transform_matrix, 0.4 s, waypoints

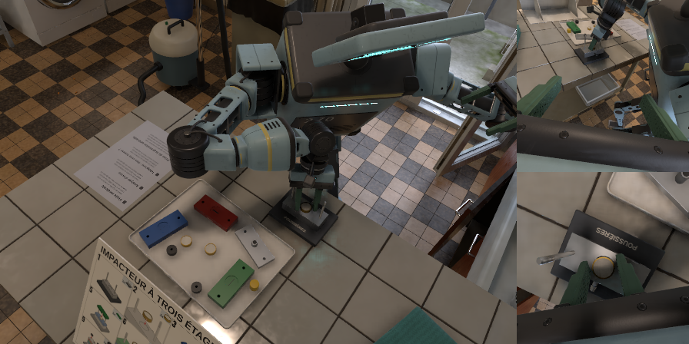R 393 -156 63, 32 -6 -95, -18 -98 0, 37. L 316 283 286, 5 -89 -45, -100 -4 -3, 110. Base. Camera 949 -439 950, -60 15 -78, 16 98 6
right matrix: 0.930 -0.183 0.320 0.393 -0.173 -0.983 -0.059 -0.156 0.325 -0.001 -0.946 0.063; gripper: 0.037
left matrix: -0.014 -0.999 0.046 0.316 -0.447 -0.035 -0.894 0.283 0.894 -0.033 -0.446 0.286; gripper: 0.110
base: 0.000 0.000 0.000

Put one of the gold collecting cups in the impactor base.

right matrix: 0.930 -0.183 0.320 0.393 -0.173 -0.983 -0.059 -0.155 0.325 -0.001 -0.946 0.071; gripper: 0.040
base: 0.000 0.000 0.001
